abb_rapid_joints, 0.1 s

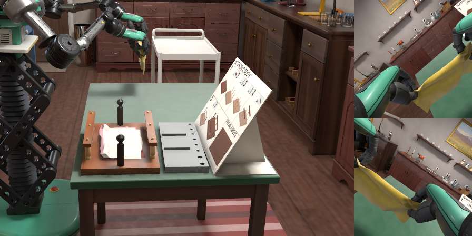R joints 42 21 -63 106 0 -73 66, 493 40 958, 31 14 -94, 94 7 32, 0, tips 13 35 125, 20 48 121, 5 49 120, -10 38 59, -21 37 55. L joints 20 57 -28 121 28 -56 40, 496 225 988, 30 -4 -95, -94 14 -30, 0, tips 12 -35 125, 21 -47 121, 4 -49 120, -10 -38 58, -21 -37 55. Torso joints 323. Base. Camera 370 -1967 1406, 13 93 -34, 99 -13 3
T_ROB_R: MoveAbsJ [42.2,20.9,-62.5,106.3,-0.3,-72.8,65.9], vmax, fine, tool0;
T_ROB_R: g_MoveTo 0.0;
T_ROB_R: Set_thumb [13.5,35.2,124.8];
T_ROB_R: Set_index [20.3,47.7,121.0];
T_ROB_R: Set_middle [4.6,48.8,120.4];
T_ROB_R: Set_ring [-9.8,37.8,58.8];
T_ROB_R: Set_little [-21.2,37.4,54.7];
T_ROB_L: MoveAbsJ [20.4,56.9,-27.8,120.9,27.8,-55.9,39.8], vmax, fine, tool0;
T_ROB_L: g_MoveTo 0.0;
T_ROB_L: Set_thumb [12.0,-35.2,124.8];
T_ROB_L: Set_index [20.5,-47.3,120.7];
T_ROB_L: Set_middle [3.9,-49.1,120.1];
T_ROB_L: Set_ring [-10.2,-38.1,58.2];
T_ROB_L: Set_little [-21.3,-37.3,54.7];
Set_torso [322.8];
Set_base [0.0,0.0,0.0];

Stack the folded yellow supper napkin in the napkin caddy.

T_ROB_R: MoveAbsJ [44.1,19.2,-63.7,105.6,-1.2,-76.3,63.6], vmax, fine, tool0;
T_ROB_R: Set_thumb [14.3,38.1,124.1];
T_ROB_R: Set_index [20.2,45.9,119.6];
T_ROB_R: Set_middle [4.6,48.4,120.1];
T_ROB_R: Set_ring [-9.9,37.9,58.9];
T_ROB_R: Set_little [-20.6,37.2,55.1];
T_ROB_L: MoveAbsJ [18.5,57.2,-27.6,120.4,25.5,-53.2,40.4], vmax, fine, tool0;
T_ROB_L: Set_thumb [12.3,-38.3,124.2];
T_ROB_L: Set_index [20.4,-45.3,119.7];
T_ROB_L: Set_middle [4.1,-48.2,119.6];
T_ROB_L: Set_ring [-10.3,-37.7,58.8];
T_ROB_L: Set_little [-20.4,-37.1,55.0];
Set_base [0.1,0.0,0.0];
